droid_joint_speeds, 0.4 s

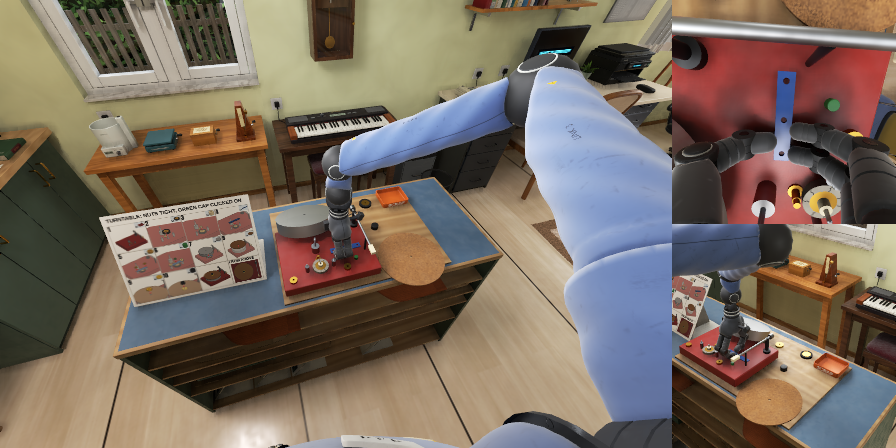R joints 95 24 -121 100 -61 -1 -25, 735 -94 919, 0 -1 -100, -99 -17 0, 13, tips 0 -20 159, 15 16 160, -15 15 160. Torso joints 858. Base. Head -7 46. Camera 139 -15 1674, 69 -8 -72, -12 -99 0

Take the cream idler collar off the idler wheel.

[0.00, 0.00, 0.00, 0.00, 0.00, 0.00, 0.00, 0.79, 0.000, -0.016, 0.001, 0.000, 0.021, 0.000, 0.000, 0.021, 0.000, 0.000, 0.000, 0.000, 0.000, 0.00, 0.00]
